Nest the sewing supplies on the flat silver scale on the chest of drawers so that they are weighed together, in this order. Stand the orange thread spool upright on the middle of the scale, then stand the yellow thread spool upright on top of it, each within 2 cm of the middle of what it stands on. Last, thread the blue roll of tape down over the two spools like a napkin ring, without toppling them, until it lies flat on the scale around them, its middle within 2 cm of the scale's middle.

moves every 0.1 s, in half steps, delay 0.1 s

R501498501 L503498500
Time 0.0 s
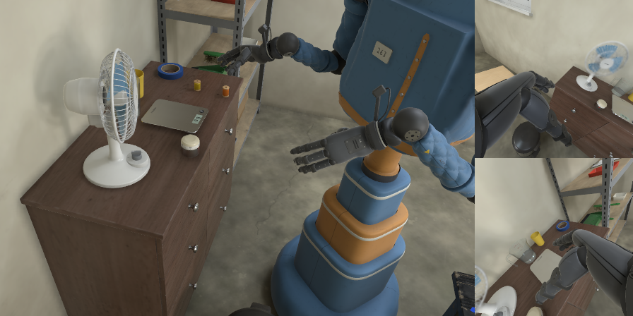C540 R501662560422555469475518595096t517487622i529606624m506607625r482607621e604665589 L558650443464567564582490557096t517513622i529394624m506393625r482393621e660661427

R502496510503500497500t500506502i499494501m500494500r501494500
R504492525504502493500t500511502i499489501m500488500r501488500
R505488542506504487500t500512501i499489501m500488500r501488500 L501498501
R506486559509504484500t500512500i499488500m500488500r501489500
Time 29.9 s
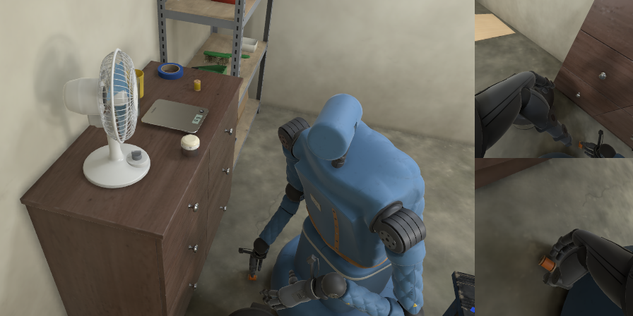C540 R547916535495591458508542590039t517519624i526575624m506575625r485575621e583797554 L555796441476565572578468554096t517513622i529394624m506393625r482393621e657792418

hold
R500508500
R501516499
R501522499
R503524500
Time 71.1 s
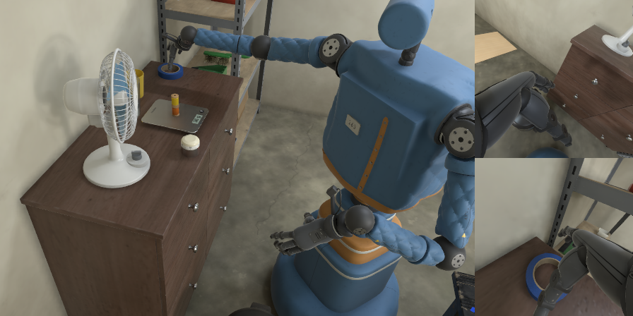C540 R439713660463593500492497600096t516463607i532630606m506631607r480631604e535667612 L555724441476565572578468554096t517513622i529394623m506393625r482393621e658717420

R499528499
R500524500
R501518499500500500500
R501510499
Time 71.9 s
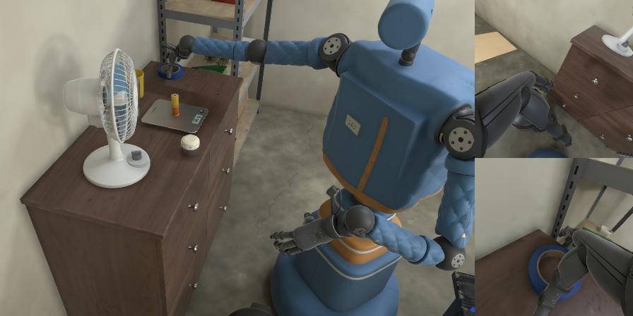C540 R438722660463593500492497600096t516463607i532630606m506631607r479631604e532669607 L555724441476565572578468554096t517513622i529394623m506393625r482393621e658717420

Rt501504504i500498502m500498503r500498502
Rt501508506r500497503
Rt502512509i499495504m500495503r501495503
Rt501507505i499495503m500495502r501495503
Rt501509506i500498502m500495503r501495503
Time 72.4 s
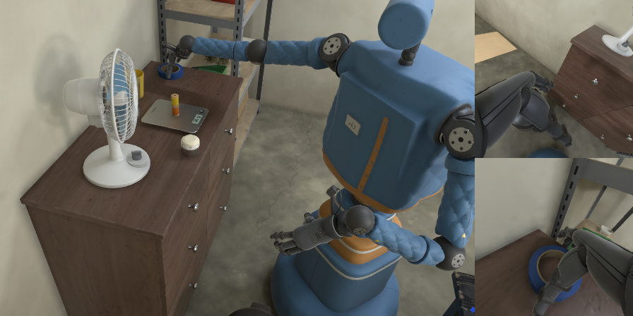C540 R438722660463593500492497600096t518472614i531626610m506627611r480627607e532669607 L555724441476565572578468554096t517513622i529394623m506393625r482393621e658717420

Rt501508505i499495503m500494502r501495503
Rt501507504i499495503m500494502r501494503
Rt501508504i499495503m500494502r501494503
Rt501507503i499494503m500494502r501494503
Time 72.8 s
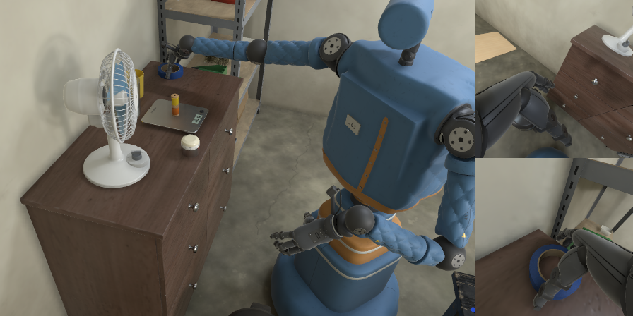C540 R438722660463593500492497600096t519481619i531620613m506620613r481620611e532669607 L555724441476565572578468554096t517513622i529394623m506393625r482393621e658717420

Rt501504502i499494503m500494502r501494502
Rt500504501i499494502m500494501r501494502
Rt500504501i499494502m500494501r501494502
Rt501506501i499494502m500494501r501494502
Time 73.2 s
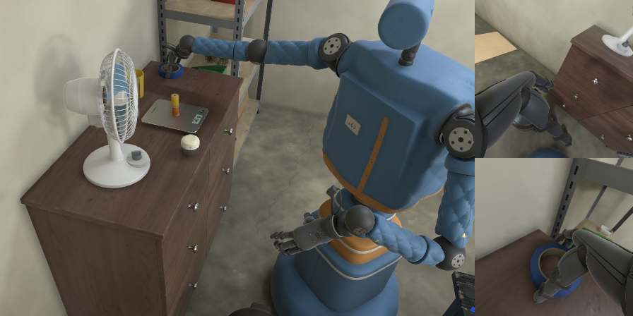C540 R438722660463593500492497600096t520487622i530613616m506613615r481612614e532669607 L555724441476565572578468554096t517513622i529394623m506393625r482393621e658717420

Ri499494502m500494501r501494502
Rt500503500i499494502m500494501r501494502
Rt500501500i499494502r501494501
Ri499494502m500496501r501494501
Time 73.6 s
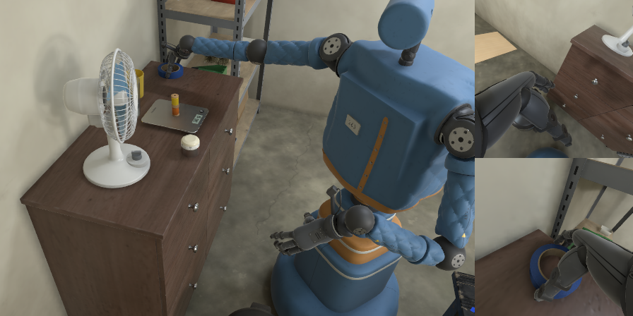C540 R438722660463593500492497600096t520488621i529607618m506610616r482606616e532669607 L555724441476565572578468554096t517513622i529394623m506393625r482393621e658717420

Rt500503501i499494501r501494501
Ri499494501m500499500r501494501
hold
R504488496
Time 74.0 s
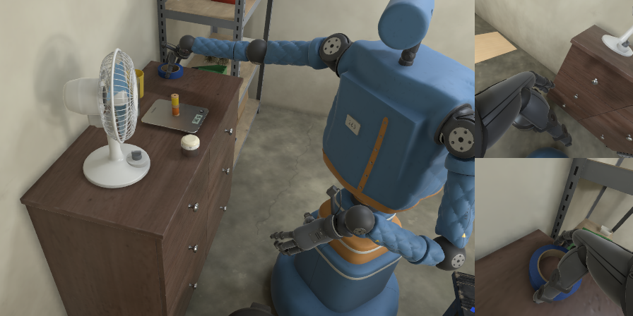C540 R438721660463593500492497600096t521486621i529604619m506608616r482602616e532669607 L555724441476565572578468554096t517513622i529394623m506393625r482393621e658717420

R505476491m500498500
R507458490500498500500m500497500
R508440483500494500500
R509422478500492500500m500496501
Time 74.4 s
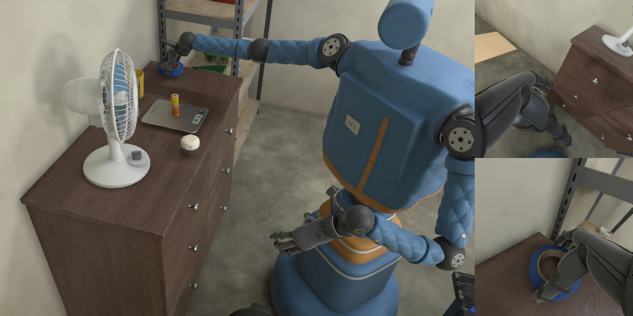C540 R438716658463593500491497599096t521486621i529604619m506608616r482602616e534669610 L555724441476565572578468554096t517513622i529394623m506393625r482393621e658718420

R510412471500488500500
R511408464499486499500e520466534
R514412456499488499500e521464530
R517426440499488501500
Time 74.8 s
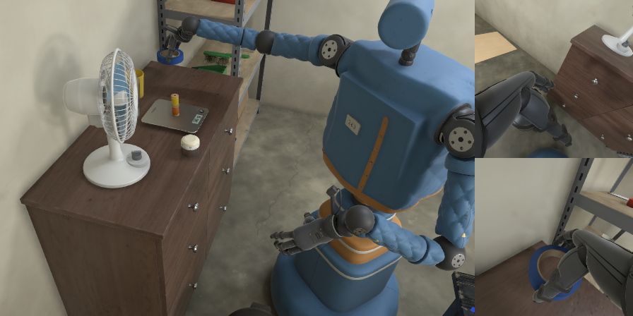C540 R440698651464593497482497598096t521486621i529604619m506607616r482602616e540664618 L555724441476565572578468554096t517513622i529394623m506393625r482393621e658717420

R519444423499486501500
R520464413500486500500
R521478408500488500500
R523488407499488499500
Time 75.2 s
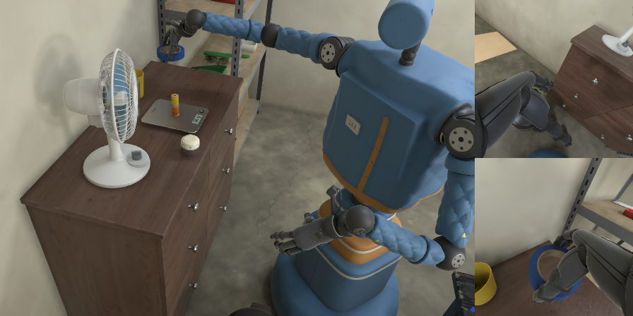C540 R443688634464593494473496596096t521486621i529604619m506607616r482602616e544659624 L555724441476565572578468554096t517513622i529394623m506393625r482393621e658717420

R524494405497486500500
R523496404497486500500
R523496404499488499500
R521496406500488500500e488512486
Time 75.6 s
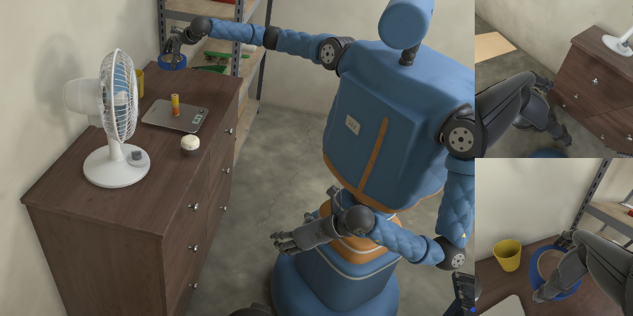C540 R447687613465593490463497593096t521486621i529604619m506607616r482602616e545661624 L555724441476565572578468554096t517513622i529394623m506393625r482393621e658717420

R521496406500486500500e485514484
R521496406497486500500e481520477
R521496406497488500500
R521498411500488500500
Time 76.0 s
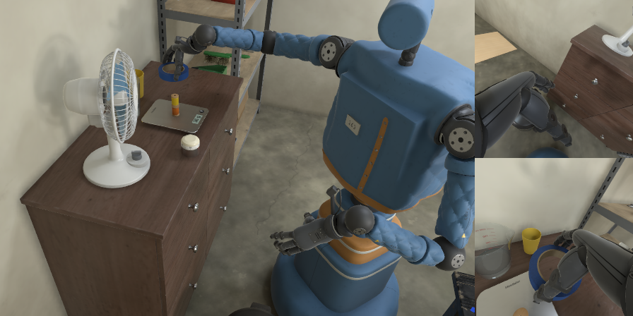C540 R451687592466593486455497589096t521486621i529604619m506607616r482602616e542665620 L555724441476565572578468554096t517513622i529394623m506393625r482393621e658718420

R520500418500486500500
R515504433500488500500
R511508453500492500500
R507508471
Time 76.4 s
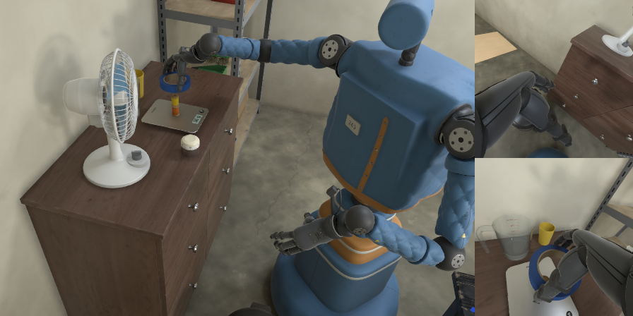C540 R454688575467593484447496585096t521486621i529604619m506607616r482602616e538670614 L555724441476565572578468554096t517513622i529394623m506393625r482393621e658718420

R506506487
hold
R504498498
hold
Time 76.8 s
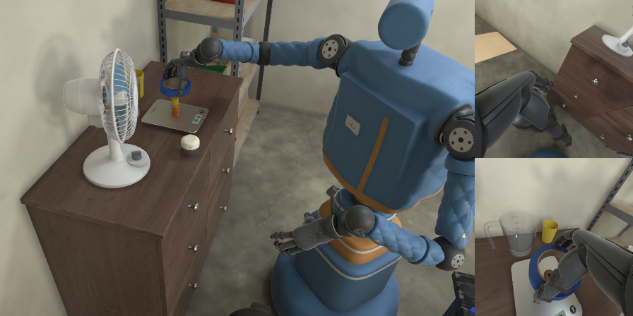C540 R455690572468593483446497584096t521486621i529604619m506607616r482602616e537672612 L555724441476565572578468554096t517513622i529394623m506393625r482393621e658718420

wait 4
R501496501
hold
hold
R506506500
R506520500
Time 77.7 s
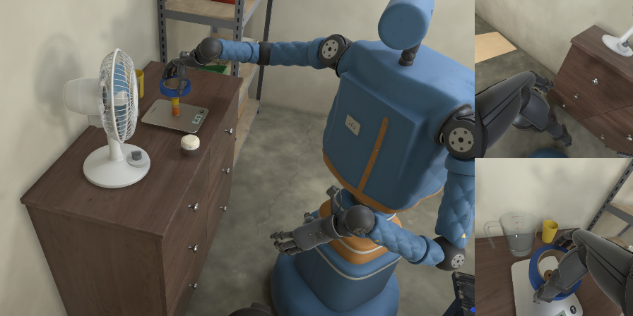C540 R455690573468593483446497584096t521486621i529604619m506607616r482602616e537673612 L555724441476565572578468554096t517513622i529394623m506393625r482393621e658718420

R504530498
R503534500
R503542500
R503548500e510512504
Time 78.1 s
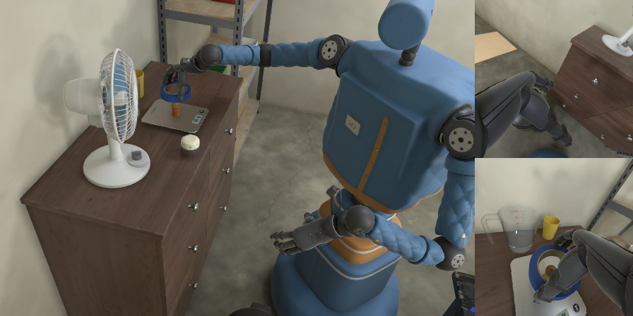C540 R455697572468593483446497584096t521486621i529604619m506607616r482602616e539675612 L555724441476565572578468554096t517513622i529394623m506393625r482393621e658718420

R504552498500498500500
R503550500
R503544500
R503536500
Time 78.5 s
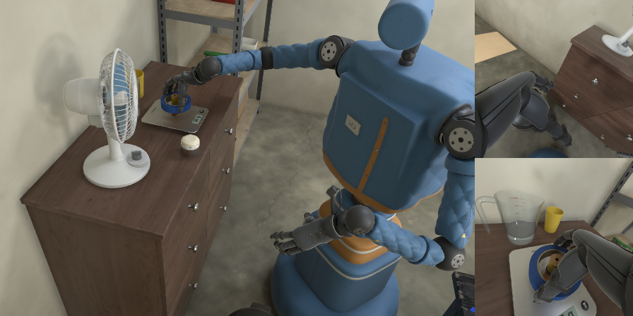C540 R455709572468593483446497584096t521486621i529604619m506607616r482602616e541678613 L555724441476565572578468554096t517513622i529394623m506393625r482393621e658718420

R504528498
R504520498
R503512500
R503506500
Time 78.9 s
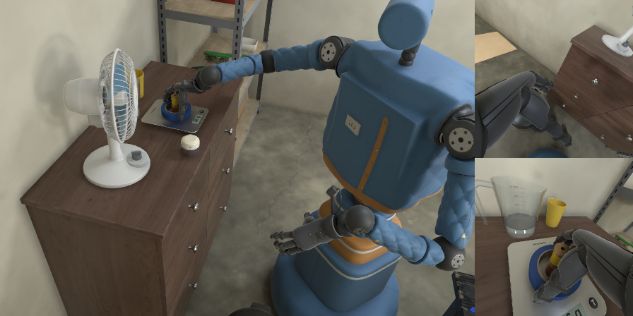C540 R455716572468593483446497584096t521486621i529604619m506607616r482602616e543681612 L555724441476565572578468554096t517513622i529394623m506393625r482393621e658718420

hold
hold
Rt499503501i500496501m500497501r500496501
R503498500t500501500i500499500m500499500r500499500
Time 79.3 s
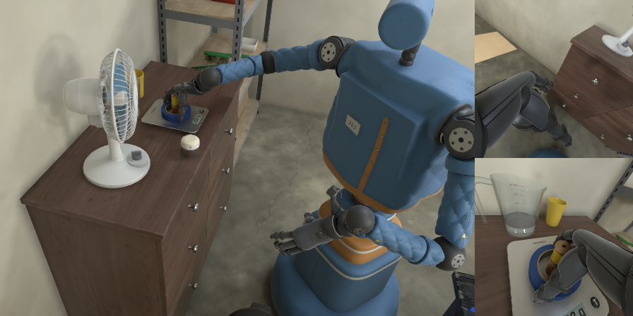C540 R455717572468593483446496584096t521486621i529604619m506607616r482602616e543681612 L555724441476565572578468554096t517513622i529394623m506393625r482393621e658718420

Rt500500499i500501500m500501500r500501500
Rt500499499i500502499m500502499r500502500
Rt500498499i500502498m500502498r500502500
Rt500498499i500502498m500502498r500502500
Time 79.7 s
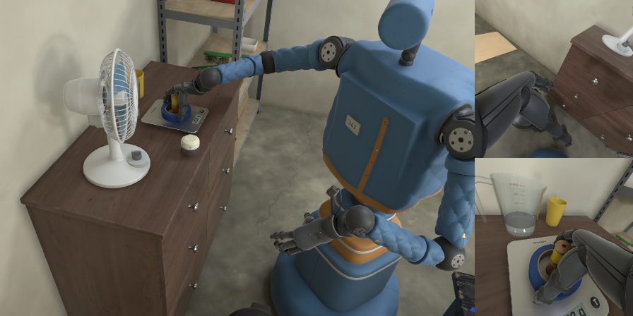C540 R455717572468593483446496584096t521485620i529605619m506609616r482604616e543681612 L555724441476565572578468554096t517513622i529394623m506393625r482393621e658718420

R503494500t500498499i500503499m500502499
R503482500t498492497i501509498m500506501r500501502
R503466500499500501500t497492497i501511498m500507502r500504503
R501446501i501509498m500506502r499509499
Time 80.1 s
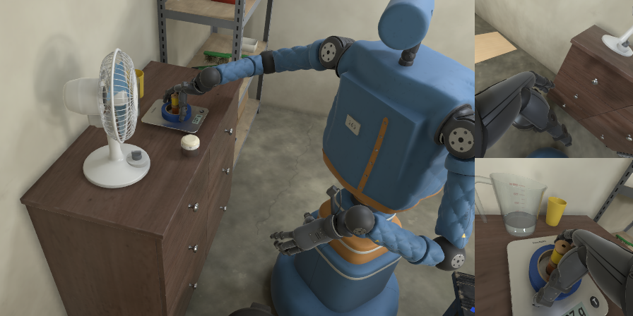C540 R455716572468593483446497584096t521481619i530610617m506612615r482606617e543681612 L555724441476565572578468554096t517513622i529394623m506393625r482393621e658718420

R506434503497500503500t498497498r499513495
R515424511497500506500i500501501m500502501e501464523
R526422519495500509500t499499499i500500501
R535430527493500510500m500501500r500501499
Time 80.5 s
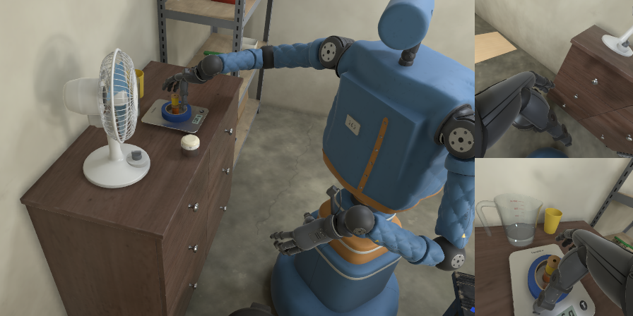C540 R456703573465592481446497584096t518475616i531619615m506618617r481618614e542675615 L555724441476565572578468554096t517513622i529394623m506393625r482393621e658718420

R541444529495500509500
R542452528495498509500e541486538
R545456531492498509500e548534519
R546456536492500509500
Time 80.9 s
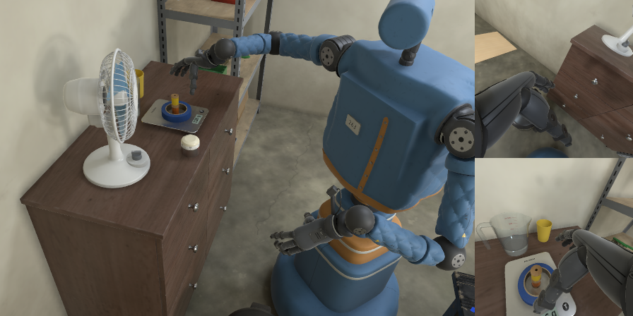C540 R464690579459588477445497584096t518476617i530618616m506619617r481619613e550667625 L555724441476565572578468554096t517513622i529394623m506393625r482393621e658717420

R546456536493500510500
R543460533495500512500
R537468528495502512500
R526476521495502509500
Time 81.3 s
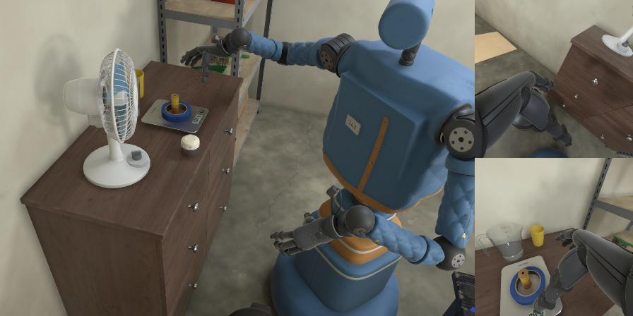C540 R473682586452583472445497584096t518476617i530618616m506619617r481619613e561679626 L555724441476565572578468554096t517513622i529394623m506393625r482393621e658717420

R515484511496500504500
hold
hold
hold
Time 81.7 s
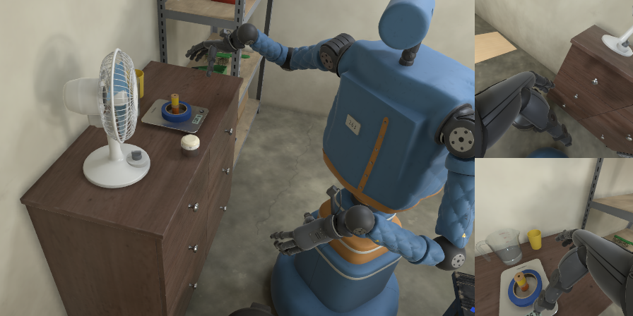C540 R476679589449580469446497584096t518476617i530618616m506619617r481619613e565683626 L555724441476565572578468554096t517513622i529394623m506393625r482393621e658717420

hold
hold
R503496497
hold
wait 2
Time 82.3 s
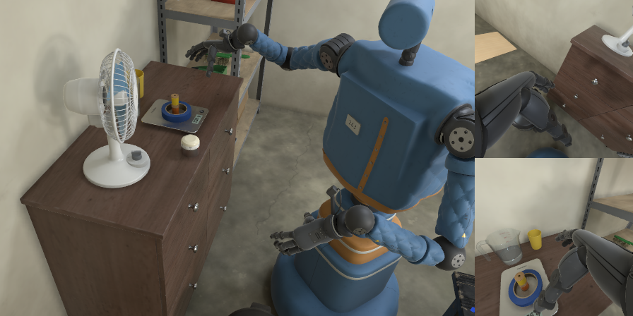C540 R476679589449581470446497584096t518476617i530618616m506619617r481619613e565683626 L555724441476565572578468554096t517513622i529394623m506393625r482393621e658717420

hold
hold
hold
hold
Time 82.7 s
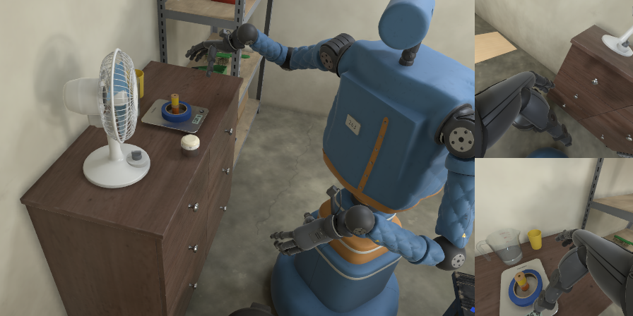C540 R476679589449580470446497584096t518476617i530618616m506619617r481619613e565683626 L555724441476565572578468554096t517513622i529394623m506393625r482393621e658717420

hold
hold
hold
hold
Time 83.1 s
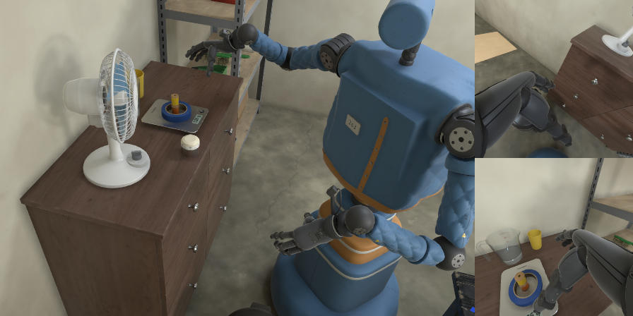C540 R476679589449580470446497584096t518476617i530618616m506619617r481619613e565683626 L555724441476565572578468554096t517513622i529394623m506393625r482393621e658717420

done
